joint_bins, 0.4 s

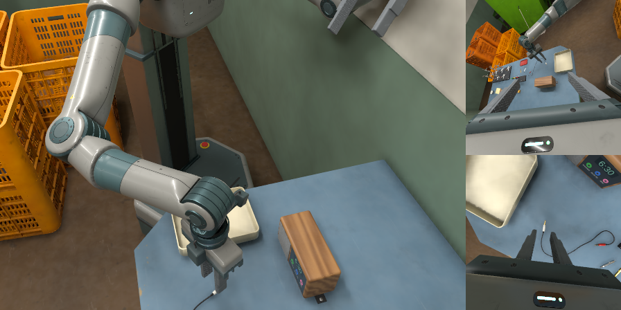R joints 43 58 -32 77 -116 99 -71, 596 -592 65, 0 0 -100, 97 -24 0, 36. L joints 76 -10 -18 73 72 -109 116, 641 -162 466, -11 -74 -66, -78 47 -40, 128. Torso joints 734. Camera 856 -894 834, -40 58 -71, 82 57 0

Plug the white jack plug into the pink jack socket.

122 124 125 119 124 115 124 72 128 128 128 128 128 128 128 255 128
